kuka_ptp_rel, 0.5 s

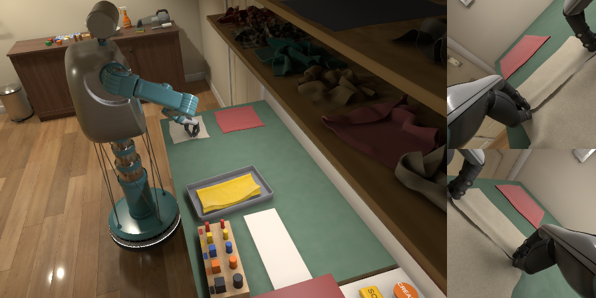R joints 69 23 -121 109 15 -80 120, 380 -90 16, 1 0 -100, 99 -10 1, 0, tips 14 38 124, 22 48 125, 5 48 125. L joints 19 26 -52 106 1 -67 48, 414 98 17, 1 -1 -100, -98 19 -1, 0, tips 16 -34 124, 22 -49 125, 3 -46 124. Torso joints 366. Base. Camera -10 -1548 1033, 29 74 -60, 91 -40 -6

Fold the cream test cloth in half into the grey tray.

R: PTP_REL {A1 0.61, A2 0.45, A3 0.40, A4 1.39, A5 0.48, A6 -0.84, A7 -0.31}
L: PTP_REL {A1 0.21, A2 0.25, A3 0.25, A4 1.30, A5 0.45, A6 -1.20, A7 -0.24}
